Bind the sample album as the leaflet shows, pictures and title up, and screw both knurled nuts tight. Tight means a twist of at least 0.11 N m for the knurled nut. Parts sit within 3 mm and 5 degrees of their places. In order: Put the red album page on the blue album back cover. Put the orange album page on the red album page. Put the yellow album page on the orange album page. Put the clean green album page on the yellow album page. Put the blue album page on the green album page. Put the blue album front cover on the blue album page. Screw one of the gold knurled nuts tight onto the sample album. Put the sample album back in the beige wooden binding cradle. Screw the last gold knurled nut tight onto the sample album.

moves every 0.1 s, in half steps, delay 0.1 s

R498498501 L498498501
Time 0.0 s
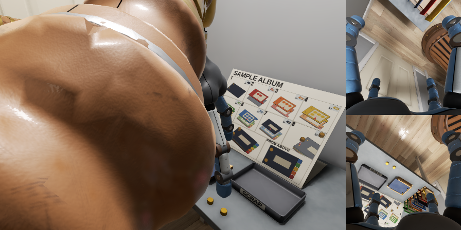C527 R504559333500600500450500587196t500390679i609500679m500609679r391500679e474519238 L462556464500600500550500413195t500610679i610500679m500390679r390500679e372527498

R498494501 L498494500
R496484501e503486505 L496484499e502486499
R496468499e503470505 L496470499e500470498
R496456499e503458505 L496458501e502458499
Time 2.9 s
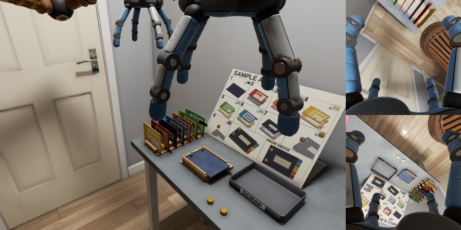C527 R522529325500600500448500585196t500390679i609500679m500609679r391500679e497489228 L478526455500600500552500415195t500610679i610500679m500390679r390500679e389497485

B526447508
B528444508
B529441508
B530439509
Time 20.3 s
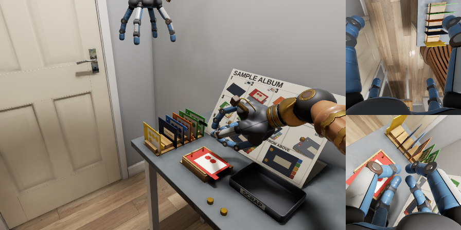C527 R535590402439556556569502572021t500480679i520500679m500520679r479500679e569547258 L472526482500600500597500477195t500610679i610500679m500390679r390500679e377470440

R481494528527490480500e491506514
R481494530527490480500e492504517
R480496532527490480500e486508517
R480500532529492480500e482510516
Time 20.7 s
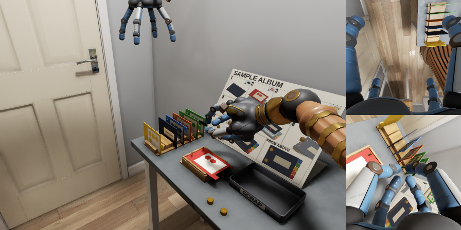C527 R531589410443553563561476576021t500480679i520500679m500521679r479500679e566549261 L472526482500600500597500477195t500610679i610500679m500390679r390500679e377471440

R478502532529492480500e482510516
R476506531527490480500
R476510533527490480500
R476512533527492480500
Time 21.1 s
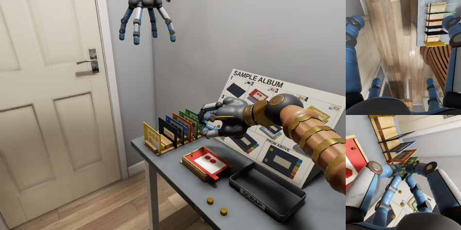C527 R526591418445547569549451572021t500480679i520500679m500521679r479500679e562552265 L472526482500600500597500477195t500610679i610500679m500390679r390500679e377470440

R476516533527492480500
R480512524522494485500
R489506510512498493500
hold
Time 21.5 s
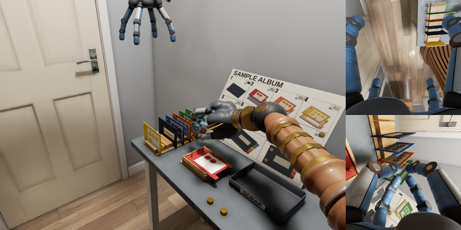C527 R522593424447542573539436566021t500480679i520500679m500521679r479500679e557554268 L472526482500600500597500477195t500610679i610500679m500390679r390500679e377470440

hold
hold
R489518510
R480538524
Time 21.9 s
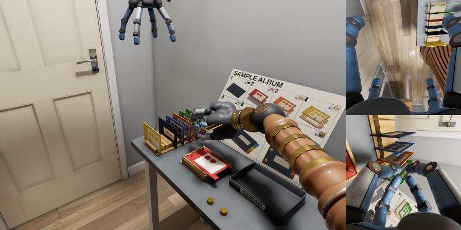C527 R522595425447542574540436565021t500480679i520500679m500521679r479500679e556555269 L472526481500600500597500477195t500610679i610500679m500390679r390500679e377470440

R475538527
R480526526e491494537
R480518522
R484512517
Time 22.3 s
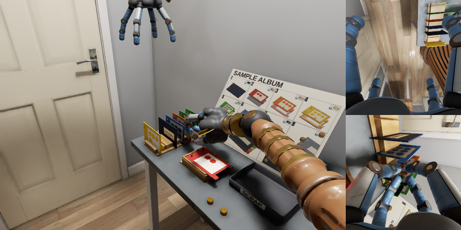C527 R517602432447542573539436566021t500480679i520500679m500521679r479500679e553554277 L472526482500600500597500477195t500610679i610500679m500390679r390500679e377471440

R490506508
R498500501
R500496498500500500500
Rt500503500i497500500m500497500r502501501
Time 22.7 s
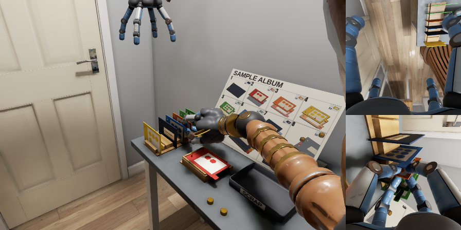C527 R516603433447542573540436566021t500480679i520500679m500521679r480499678e552554278 L472526482500600500597500477195t500610679i610500679m500390679r390500679e377470440

R500498498t500505500i495500500m500495500r504501500
R499498498t500505500i494500500m500495500r505501500
Rt500505500i494500500m500494500r506501500
Rt500505500i494500500m500494500r505500500
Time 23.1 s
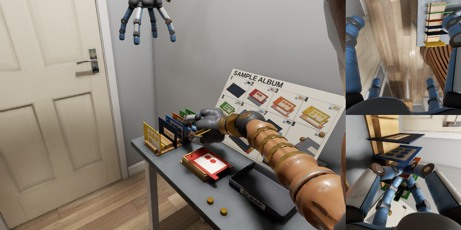C527 R516603433447542573540436566012t500485679i516500679m500516679r484500679e552554278 L472526482500600500597500477195t500610679i610500679m500390679r390500679e377470440

Rt500505500i494500500m500494500r506500500
Rt500501499i497500499m500498499r502500499
Rt500509494i486500491m500486491r514500491
Rt500518488i474500482m500475482r526500482
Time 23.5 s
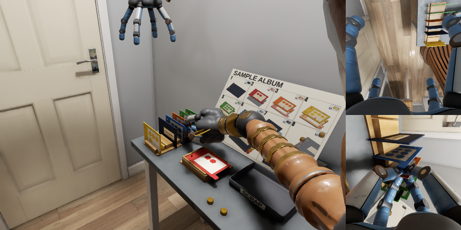C527 R516603433447542573540436566005t500487679i512500680m500512679r487500679e552554278 L472526482500600500597500477195t500610679i610500679m500390679r390500679e377470440

Rt500523484i467501475m501468476r532500476
Rt500522485i469501476
R501494496t500521486m501470478r530499478
R504476493
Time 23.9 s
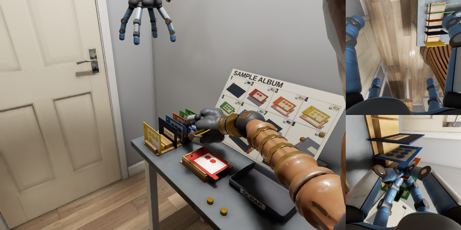C527 R516603433447542573540436566002t500489678i510500678m500511678r489500678e552554278 L472526482500600500597500477195t500610679i610500679m500390679r390500679e377470440

R508456485i470500477
R513446480498500501500
R516442477495500505500e532482487
R529440466489502514500e537478482
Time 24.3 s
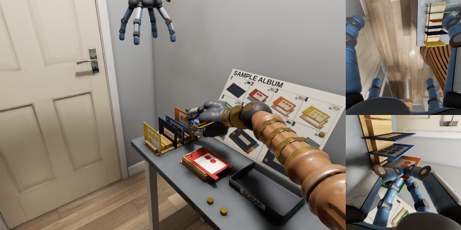C527 R518592430447543573541438567002t500489678i510500678m499511678r489500678e558552274 L472526482500600500597500477195t500610679i610500679m500390679r390500679e377471440

R541438454480504522500e538476476
R547440449475502527500e538476478
R549442448475502527500e537474480
R545448449475504527500e533476481
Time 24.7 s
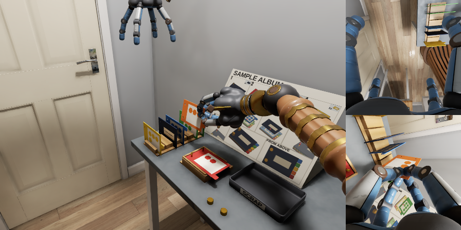C527 R528580419441545567553458574002t500489678i510500678m499511678r489500678e566548267 L472526482500600500597500477195t500610679i610500679m500390679r390500679e377471440

R540460450475502529500e528478484
R532478450475502529500
R528494451475504527500
R523506452475504527500
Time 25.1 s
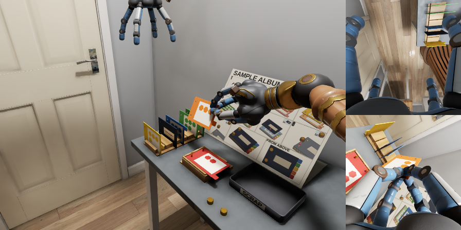C527 R536574408435544561562485577002t500489678i510500678m499511678r489500678e571545261 L472526482500600500597500477195t500610679i610500679m500390679r390500679e377471440

R520514451475502529500
R520518451475502529500
R517520453475504527500e505498489
R517520453475504527500
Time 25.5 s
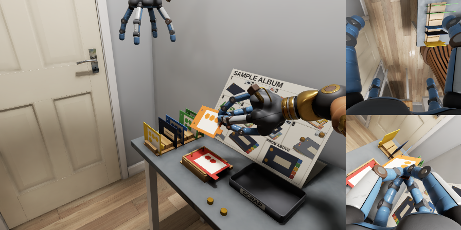C527 R540578398427541555565513575002t500489678i510500678m499511678r489500678e570546256 L472526482500600500597500477195t500610679i610500679m500390679r390500679e377471440

R517520453475502527500
R517522453475502527500
R517524455474504525500
R515528460474504525500r530498478
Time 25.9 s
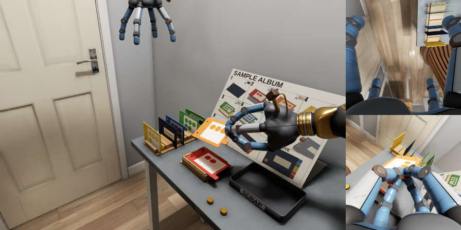C527 R544583388421536550562541568002t500489678i510500678m499511678r489500678e570548252 L472526482500600500597500477195t500610679i610500679m500390679r390500679e377471440

R514534464475504527500
R509544471475504527500e496502516
R507552479475504527500e497500524
R504558484476504525500e492502533
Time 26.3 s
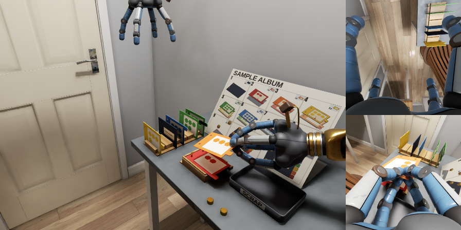C527 R546593382416528547553565555002t500489678i510499678m499511678r489500678e568549254 L472526482500600500597500477195t500610679i610500679m500390679r390500679e377471440

R503558486476504523500e489502539
R500534490487502513500e493500529
R499510496495500503500e501498515
Re504496509
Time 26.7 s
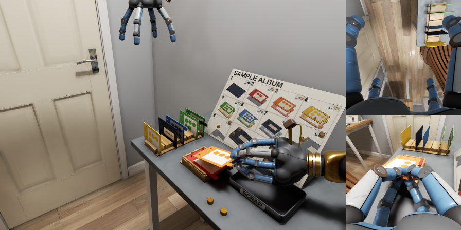C527 R547601380414523546545576547002t500489678i510499678m499511678r489500678e566550258 L472526482500600500597500477195t500610679i610500679m500390679r390500679e377470440

hold
R498498500
R491500510m502470478r530497478
R483502521
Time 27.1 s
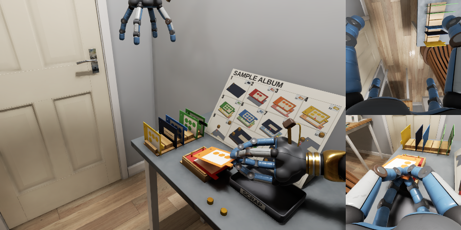C527 R546601381414524545546576546002t500489678i510499678m499511678r489500678e566550258 L472526482500600500597500477195t500610679i610500679m500390679r390500679e377470440

R480502522
R483500521
R488500516
R491500510
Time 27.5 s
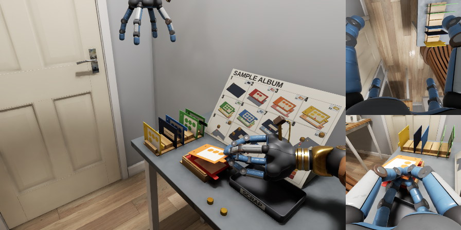C527 R542602387414524545545576546002t500489678i510499678m499510678r489500678e565549264 L472526482500600500597500477195t500610679i610500679m500390679r390500679e377471440

R495500505
R496502501
R499504498
R499504496
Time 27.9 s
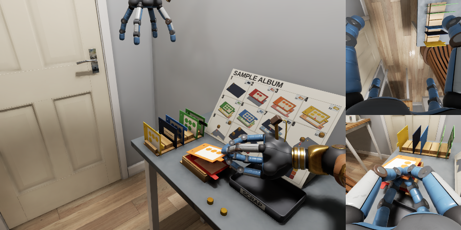C527 R542603388414524545546576546002t500489678i510499678m499510678r489500678e565549265 L472526482500600500597500477195t500610679i610500679m500390679r390500679e377470440

R499502496
R497502495
R500500498
R502500499499500498500i470501477m503471478r530496478
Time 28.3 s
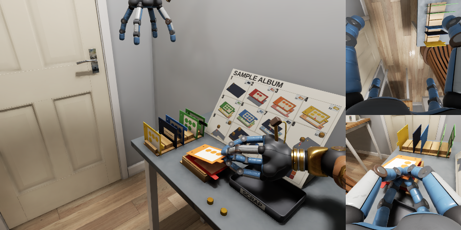C527 R542603388414524545546576546002t500489678i510499678m499510678r489500678e564550265 L472526482500600500597500477195t500610679i610500679m500390679r390500679e377470440

R500500498497500497500
R496500499495500497500
R496498499493500494500
R496498499495500495500
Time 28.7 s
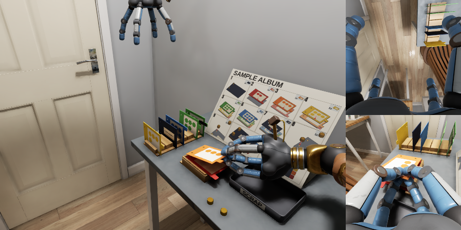C527 R541604388415527544547577544002t500489678i510499678m499510678r489500678e565549265 L472526482500600500597500477195t500610679i610500679m500390679r390500679e377470440

R499498498497500497500
Re506492508
hold
hold
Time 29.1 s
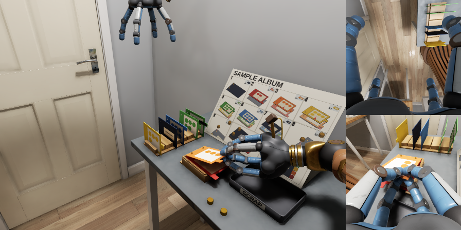C527 R541604388415530544549577542002t500489678i510499678m499510678r489500678e566548265 L472526482500600500597500477195t500610679i610500679m500390679r390500679e377470440

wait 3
R501496496
hold
hold
Rt499521486m503471479r530495478
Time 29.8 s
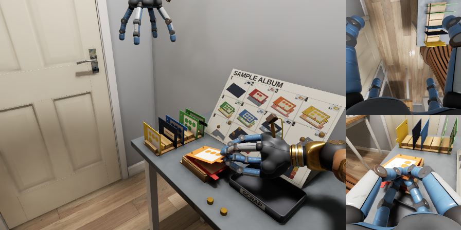C527 R541604388415530544549577542001t500489678i510499678m499510678r489500678e566548265 L472526482500600500597500477195t500610679i610500679m500390679r390500679e377470440

hold
Rt500511493i484501490m502485490r516497490
Rt500501500i499500500m500499500r501500500
Rt500499500i501500500m500501500r499500500
Rt500499500i501500500m500501500r499500500
Rt500498499i501500499m501501499r499499499
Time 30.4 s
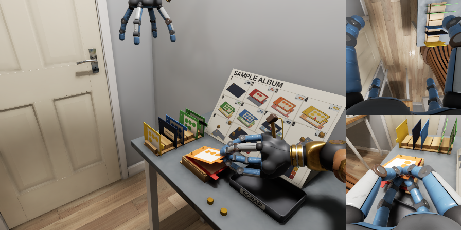C527 R541604388415530544549577542007t500487679i513499679m499513679r486501679e566548265 L472526482500600500597500477195t500610679i610500679m500390679r390500679e377470440

Rt500498499i502500499m500502499r498499499
Rt500492500i509501500m501508500r491499500
Rt500491500i512501500m501511500r488499500
Rt500493501i509501501m501508501r491500501
Rr496500501
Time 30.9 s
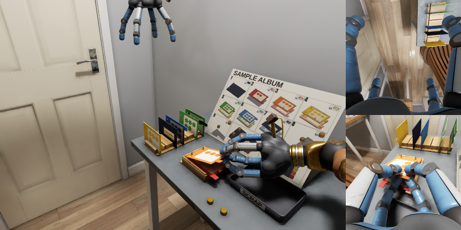C527 R541604388415530544549577542023t500478678i521500678m500521678r478500678e566548265 L472526482500600500597500477195t500610679i610500679m500390679r390500679e377470440

R501500494497500497500r500500501
R507502489486500491500
R510502482479500485500
R514504476479500483500
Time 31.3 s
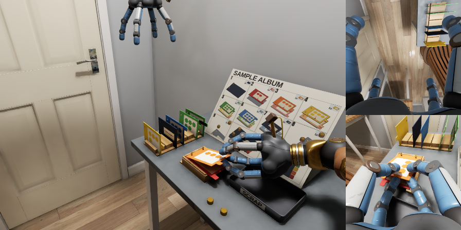C527 R543604387417537541553577536027t500477679i524500679m500523679r476500679e570546263 L472526482500600500597500477195t500610679i610500679m500390679r390500679e377470440

R517502473481500485500e531472489
R519500472484500490500e527474490
R513484478496498489500t500502499i498500499m500498499r503500499e520482484
R499456494514494483500t500506497i492500496m500493496r508500496e515486479
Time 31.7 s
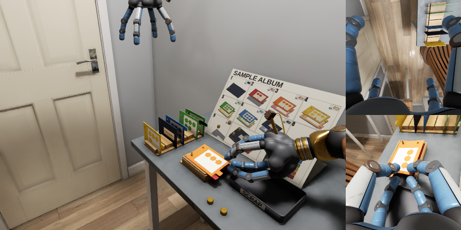C527 R547605381422550536560575527027t500477679i524500679m500523679r476500679e575541258 L472526482500600500597500477195t500610679i610500679m500390679r390500679e377471440

R489444504525490479500t500501499i498500499m500498499r502500499e511490478
R480450508527488480500t500504498i494500497m500494497r507500497e506496483
R472464508527490480500t500507496i489500494m500489494r511500494e501504486
R465474510527490480500t500511494i484500491m500484491r516500491e495508487
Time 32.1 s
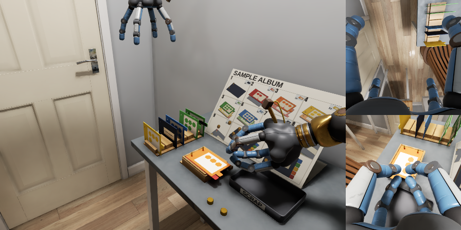C527 R544596383426555539568561541020t500480677i519500677m500519677r481500677e577540253 L472526482500600500597500477195t500610679i610500679m500390679r390500679e377471440

R459482509529490482500t500508496i489500494m500489494r511500493e490512489
R453488510529490482500t500504499i494500497m500494497r506500497
R451492509527490480500t500502499i495501498m500495498
R451492509527490480500t500492504i509501505m500509505r491501505
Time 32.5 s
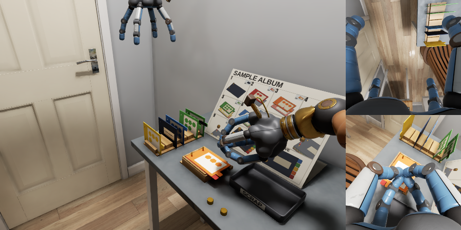C527 R536592386432557546572540558005t500487674i511499672m500511672r490499672e575542249 L472526482500600500597500477195t500610679i610500679m500390679r390500679e377470440

R451492509527490480500t500497502i503501502m500503502r497501502
R451492509527490480500t500495503i507500504m500507504r493501504
R451492509527490480500t500501500i500500501m500500501r500500501
R451494509527490480500t500497502i505500503m500505503r494500503e484516496
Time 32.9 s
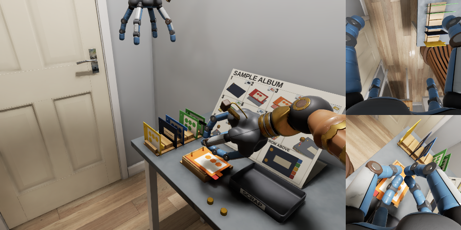C527 R524591389437557553570511570016t500482677i516500676m500517676r484500676e570548246 L472526482500600500597500477195t500610679i610500679m500390679r390500679e377470440

R451494509527492480500e486514497
R450494511529492482500e484516498
R450494511529490482500e481516502
R452494512527490480500
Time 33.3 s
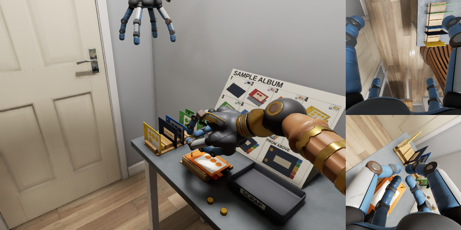C527 R514590392441554560566489575021t500480679i520500678m500520678r480500678e568550245 L472526482500600500597500477195t500610679i610500679m500390679r390500679e377471440

R454496512527490480500
R456500514527490480500
R457506519527492480500
R458510521527492480500
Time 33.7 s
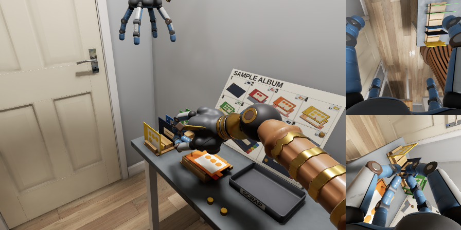C527 R503589396445549567554460574022t500479679i520500678m500521678r479500679e562555247 L472526482500600500597500477195t500610679i610500679m500390679r390500679e377470440

R460514524527490480500
R463518526527490480500
R473514520522494485500
hold
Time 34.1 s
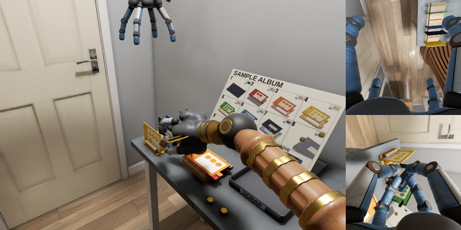C527 R494593402446543572541438567022t500479679i520500678m500521678r479500679e558557251 L472526482500600500597500477195t500610679i610500679m500390679r390500679e377470440

R499498498502500499500
hold
hold
R489520510e497500522
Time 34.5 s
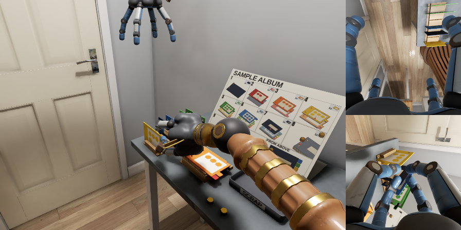C527 R494593403447542573540436566022t500479679i520500678m500521678r479500679e558557250 L472526482500600500597500477195t500610679i610500679m500390679r390500679e377470440

R478542524
R476540525
R480528524
R481518520
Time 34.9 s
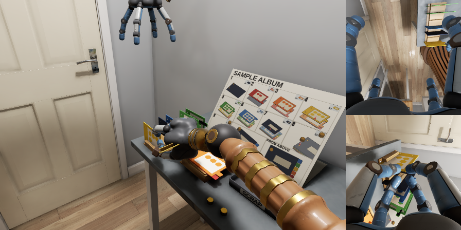C527 R490601408447542573540436566022t500479679i520500678m500521678r479500679e555558257 L472526482500600500597500477195t500610679i610500679m500390679r390500679e377470440

R483512519
R491506510
hold
hold
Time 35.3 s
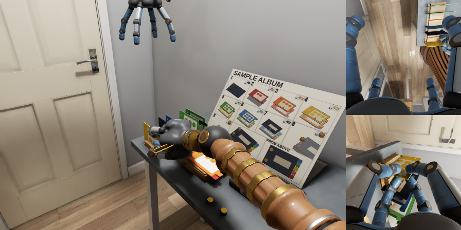C527 R487603412447542573540436566022t500479679i520500678m500521678r479500679e553559261 L472526482500600500597500477195t500610679i610500679m500390679r390500679e377470440

Rt500503500i498500500m500498500r502500500
Rt500505500i496500500m500496500r504500500
Rt500505500r505500500
Rt500505500i496500500m500495500r505500500
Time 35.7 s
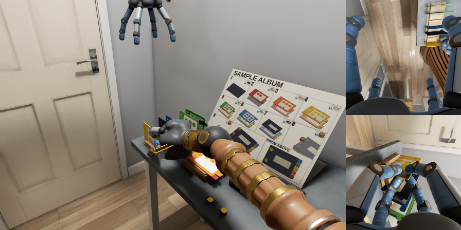C527 R487603412447542573540436566015t500484679i517500679m500518679r482500679e553559260 L472526482500600500597500477195t500610679i610500679m500390679r390500679e377470440

Rt500505500i496500500m500495500r505500500
Rt500505500i496500500m500495500r505500500
Rt500501500i495500500m500495500r505500500
Ri495500500m500500499r500500499
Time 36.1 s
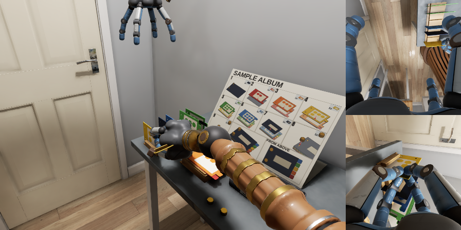C527 R487603412447542573540436566007t500487680i514500679m500514680r486501680e553559260 L472526482500600500597500477195t500610679i610500679m500390679r390500679e377470440

Rt500503499i498500499m500497499r503499499
Rt500512494i487500492m500486492r515499492
Rt500520488i476500483m501474483r527499483
Rt500524484i469500476m500467476r533499475
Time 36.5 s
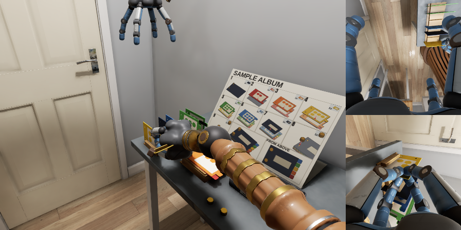C527 R487603412447542573540436566003t500489679i511500678m500512679r488501679e553559260 L472526482500600500597500477195t500610679i610500679m500390679r390500679e377470440

Rr532499476
R499494496t500522485i471500478m500469478
R504476493r531499477
R507456487
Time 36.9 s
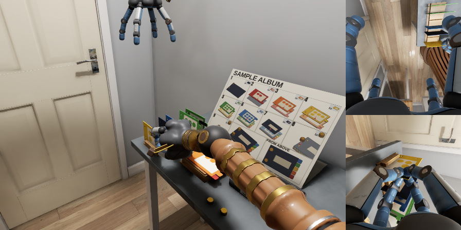C527 R487601411447542573540436566002t500490678i511500678m500511678r489501678e553559260 L472526482500600500597500477195t500610679i610500679m500390679r390500679e377470440

R513446480500500502500e519490488
R516444477497500505500e525486487
R529442466489502514500
R539440454480502522500
